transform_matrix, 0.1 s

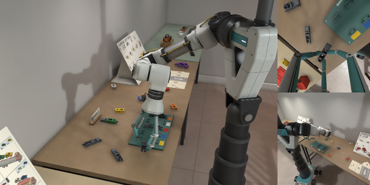R 405 18 75, 17 10 -98, -95 28 -14, 29, tips 0 -17 200, 19 12 200, -19 12 200. Base. Camera 640 972 746, -19 -89 -41, -98 19 3
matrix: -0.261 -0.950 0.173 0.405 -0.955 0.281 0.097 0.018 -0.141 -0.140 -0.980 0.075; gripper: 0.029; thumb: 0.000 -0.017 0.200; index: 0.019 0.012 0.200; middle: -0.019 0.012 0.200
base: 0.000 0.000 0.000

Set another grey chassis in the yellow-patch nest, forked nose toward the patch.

matrix: 0.188 -0.946 0.262 0.389 -0.979 -0.159 0.129 -0.022 -0.080 -0.281 -0.956 0.089; gripper: 0.014; thumb: 0.000 -0.004 0.196; index: 0.013 0.004 0.198; middle: -0.012 0.003 0.197
